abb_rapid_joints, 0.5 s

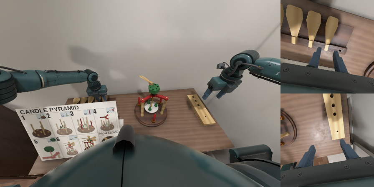R joints 92 84 -97 109 -92 86 26, 381 -429 223, 0 -1 -100, -2 -100 1, 70. L joints 88 29 -120 70 100 -61 40, 545 210 84, 0 0 -100, 1 -100 0, 34. Torso joints 438. Base. Head -7 48. Camera 108 -9 605, 66 -8 -74, -12 -99 0
T_ROB_R: MoveAbsJ [92.2,84.3,-96.5,109.3,-91.7,85.9,26.0], vmax, fine, tool0;
T_ROB_R: g_MoveTo 70.1;
T_ROB_L: MoveAbsJ [88.4,28.5,-119.8,70.4,99.6,-61.1,40.2], vmax, fine, tool0;
T_ROB_L: g_MoveTo 34.0;
Set_torso [438.5];
Set_base [0.0,0.0,0.0];
Set_head [-7.0,48.0];

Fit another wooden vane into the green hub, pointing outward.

T_ROB_L: MoveAbsJ [87.0,28.3,-119.7,69.1,99.3,-60.4,39.8], vmax, fine, tool0;
